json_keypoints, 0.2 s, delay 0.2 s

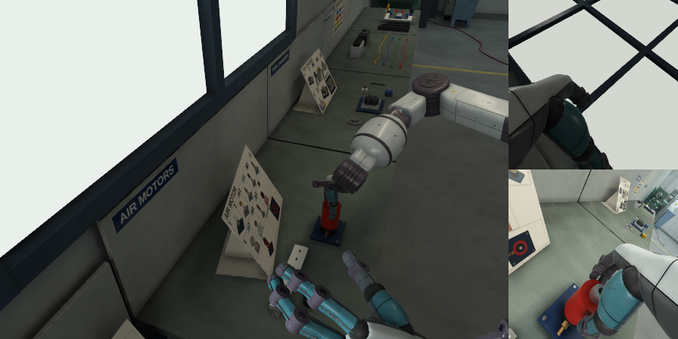R 658 -237 129, 2 -1 -100, 28 -96 1, 76, tips 21 9 153, 34 106 155, 10 106 155. L 569 455 601, 79 -59 17, -50 -77 -39, 119, tips 21 14 152, 30 -130 154, 6 -130 154. Base. Camera 524 792 1003, 32 -75 -58, -93 -37 -2
{"right": {"points": [655.3, -236.7, 248.7, 644.2, -191.0, 128.2, 671.0, -283.7, 129.3], "thumb": [21.5, 9.3, 153.5], "index": [33.9, 106.0, 154.7], "middle": [9.7, 106.2, 154.9]}, "left": {"points": [474.9, 525.6, 580.5, 534.7, 400.7, 574.2, 603.9, 508.4, 628.4], "thumb": [21.4, 13.5, 151.9], "index": [29.9, -129.6, 153.6], "middle": [5.8, -130.1, 154.5]}, "base": [0.0, 0.0, 0.000]}

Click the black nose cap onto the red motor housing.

{"right": {"points": [655.4, -236.7, 267.6, 644.5, -191.7, 147.1, 670.8, -283.0, 148.1], "thumb": [21.5, 10.3, 153.5], "index": [33.6, 105.2, 154.7], "middle": [9.6, 106.1, 154.9]}, "base": [0.0, -0.1, 0.000]}
